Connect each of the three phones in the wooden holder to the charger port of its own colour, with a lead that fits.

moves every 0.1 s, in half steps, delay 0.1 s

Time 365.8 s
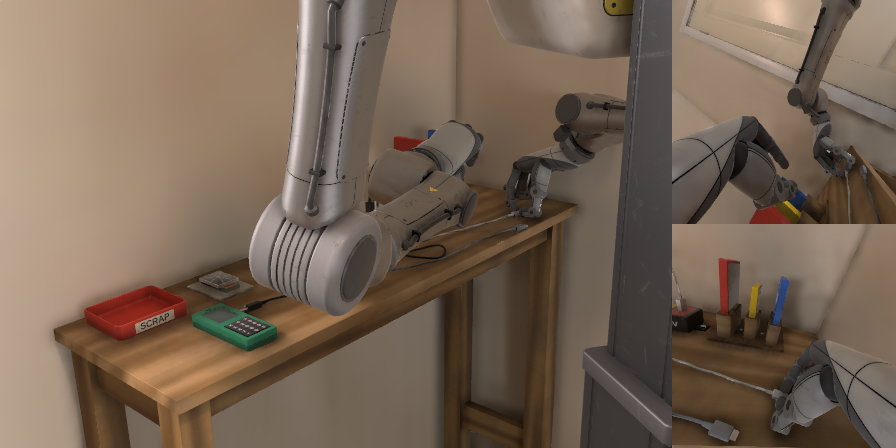C519 R576618586468594488453495588000t518538622i519561623m507547571r489545563e636557490 L545587550520555581443574464009t516467634i516432636m507453580r489457572e490572421

R498492500t500505499i500497499r500501498
R500490498t500503499m500501499r500501500
R500488498t500503499m500501501 Lt500502500i500498500
R500476498r500500501 L502500498502502500500t500504500i500496500
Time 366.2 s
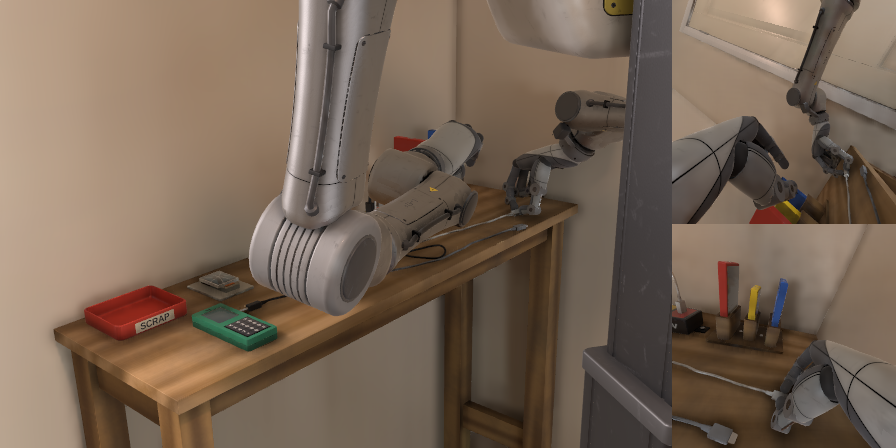C519 R576617587468594488453495588000t518539622i519561623m507548568r489546561e636557490 L545587550520555581443574464009t516467634i516432636m507453580r489457572e490572420

R498460496t500504499
R490450486496500506500 L502500498
R481446475490500514500e502504494
R471458467485498522500t500505498i501495499m500499501r500500501
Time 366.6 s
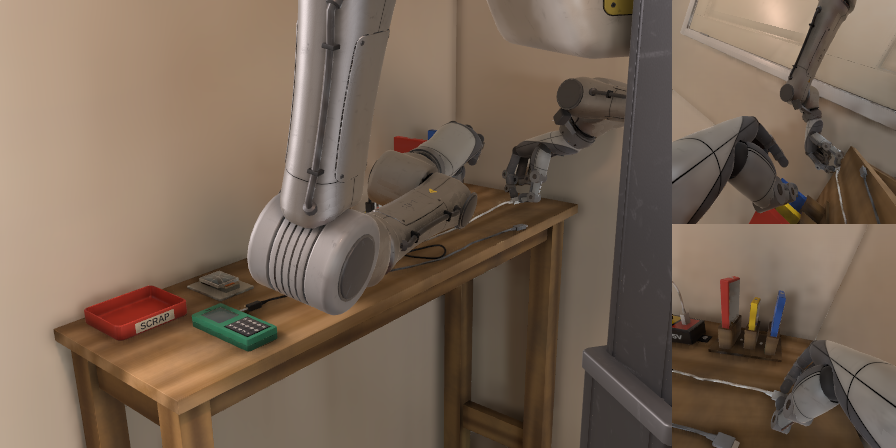C519 R575610586466593487454495588000t518539622i519561623m507548569r489546562e638557490 L546587551521554581442574466014t515471634i517428636m507453581r489457572e490572421

R463472461483498527500t500506497i501494498
R461480459481500529500t500507497m500500499r500500499
R461480459481500529500t500508497i501493497r500501498
R461480459481498527500t500507497i501494497m500501498
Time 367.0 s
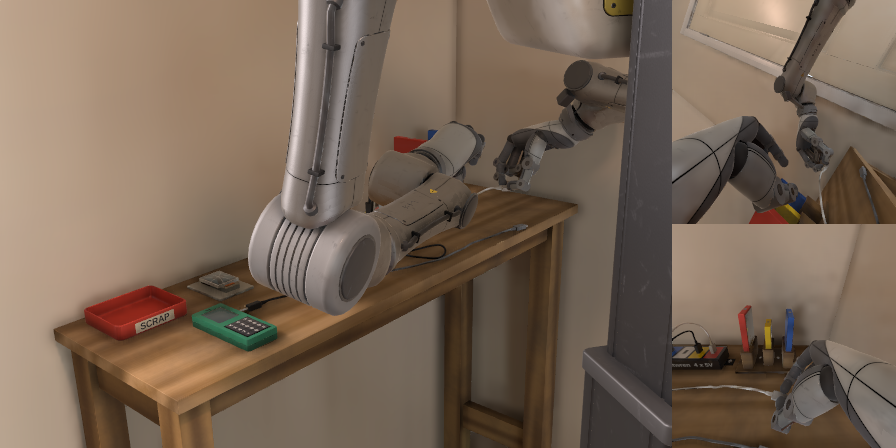C519 R568603579452585478454497589000t518539622i519561624m507548570r489546562e638560486 L546587550521554581442574466015t515471634i517428636m507453581r489457572e490572421

R461480457481498527500t500506498i501495498
R461480457481500527500t500507497i501494497
R461480457481500527500t500508497i501493497
R465482461481498527500t500505498i501496498
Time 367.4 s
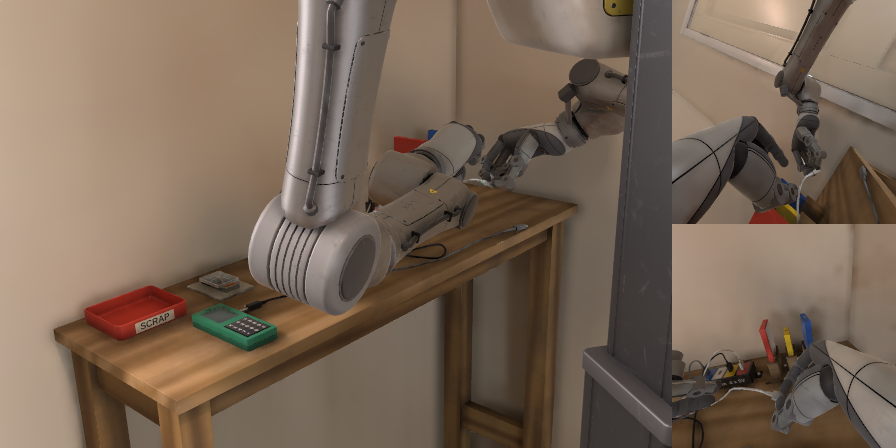C519 R559598569436569466454500589000t518539622i519561624m507549568r489547560e636562482 L546587551521554581442574465015t515471634i517428636m507453581r489457572e490572421

R467484465483498523500t500505498m500500501r500499501
R475488473487500518500t500504498
R483490479492500514500t500504498
Rt500504498m500499501r500500501
